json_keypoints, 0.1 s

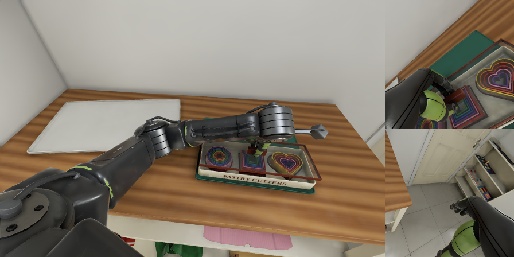R 330 -484 270, 1 0 -100, 87 -49 1, 96, tips 15 -12 123, 21 106 124, 4 106 125, -13 107 122, -28 104 102. L 507 43 75, -4 -3 -100, -93 -35 5, 10, tips 15 -35 124, 23 -60 125, 6 -59 125, -10 -43 56, -22 -42 51. Base. Head 30 44. Camera 93 38 523, 62 36 -69, 50 -87 0
{"right": {"points": [328.6, -483.8, 390.0, 278.8, -455.6, 269.6, 380.2, -511.9, 270.4], "thumb": [15.0, -12.0, 123.1], "index": [21.1, 105.7, 124.2], "middle": [4.0, 106.3, 125.3], "ring": [-12.5, 106.7, 121.6], "little": [-28.1, 104.4, 102.2]}, "left": {"points": [511.9, 46.8, 194.5, 493.2, 37.9, 75.4, 520.9, 48.4, 73.9], "thumb": [14.9, -35.0, 124.2], "index": [23.3, -59.8, 125.2], "middle": [6.1, -59.3, 125.3], "ring": [-9.9, -43.3, 55.8], "little": [-21.9, -41.8, 50.6]}, "base": [0.0, 0.0, 0.000], "head": [0.522, 0.768]}

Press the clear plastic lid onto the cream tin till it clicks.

{"right": {"points": [328.4, -483.6, 390.1, 278.8, -455.5, 269.6, 380.2, -511.9, 270.6]}, "left": {"points": [509.6, 45.7, 191.3, 495.4, 38.3, 71.9, 514.1, 45.4, 71.0], "thumb": [15.8, -45.9, 120.4], "index": [22.6, -54.6, 123.6], "middle": [5.7, -53.3, 122.6], "ring": [-10.2, -42.7, 56.0], "little": [-21.4, -41.4, 50.9]}, "head": [0.523, 0.767]}
